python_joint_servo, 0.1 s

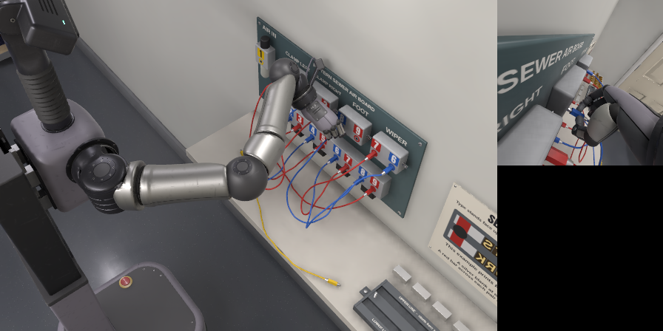R joints 96 45 90 86 48 108 -46, 593 -287 262, 38 -10 -92, -10 -99 7, 0, tips 9 30 90, 16 47 92, 5 38 53, -9 37 47. Torso joints 769. Base. Camera -102 -914 1269, 36 52 -77, 80 -60 -4
arm.servo_j([1.678, 0.791, 1.575, 1.497, 0.846, 1.889, -0.809])
arm.gripper.move(0.000)
arm.move_thumb(0.009, 0.030, 0.090)
arm.move_index(0.016, 0.047, 0.092)
arm.move_middle(0.005, 0.038, 0.053)
arm.move_ring(-0.009, 0.037, 0.047)
torso.move(0.769)
base.move(0.000, 0.000, 0.000)

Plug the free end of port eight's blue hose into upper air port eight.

arm.servo_j([1.674, 0.788, 1.590, 1.482, 0.856, 1.867, -0.799])
arm.move_thumb(0.017, 0.051, 0.077)
arm.move_index(0.021, 0.026, 0.074)
